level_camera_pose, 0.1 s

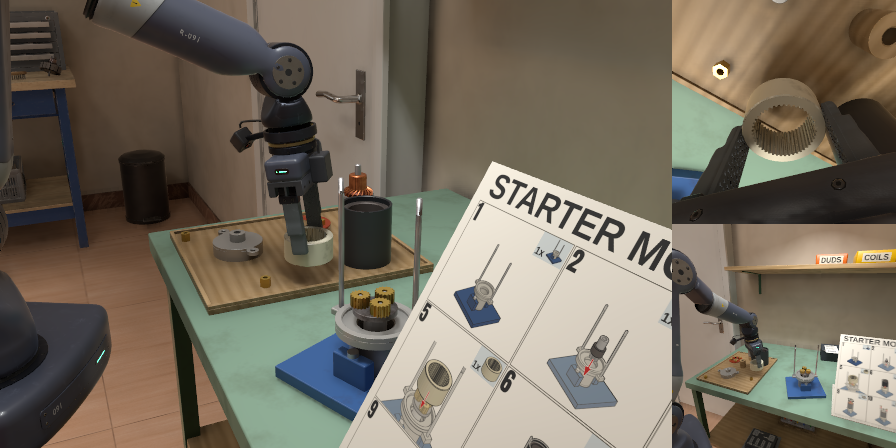R -41 324 823, 13 99 -3, 24 -1 97, 67. Camera 394, 0 35 94, 100 1 0
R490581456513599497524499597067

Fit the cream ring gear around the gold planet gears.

R491571452513599497527500596057
